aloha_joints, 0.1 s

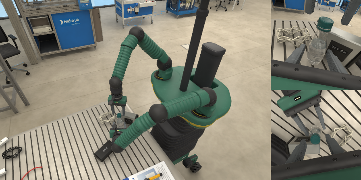R joints 17 36 39 107 -31 47 163, 474 -101 152, 0 0 -100, 82 -57 0, 57. L joints 0 80 13 65 50 73 38, 480 -89 50, -38 -82 -42, -91 42 0, 63. Torso joints 730. Base. Camera 728 604 1009, -36 -66 -66, -88 47 1
[-0.008, 1.394, 0.221, 1.139, 0.865, 1.275, 0.672, 0.57, 0.303, 0.636, 0.682, 1.876, -0.535, 0.822, 2.840, 0.52, 0.730, 0.000, 0.000, 0.000]

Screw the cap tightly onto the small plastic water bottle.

[0.040, 1.364, 0.197, 1.113, 0.837, 1.354, 0.690, 0.57, 0.323, 0.457, 0.667, 1.989, -0.418, 0.747, 2.764, 0.52, 0.730, 0.000, 0.000, 0.000]
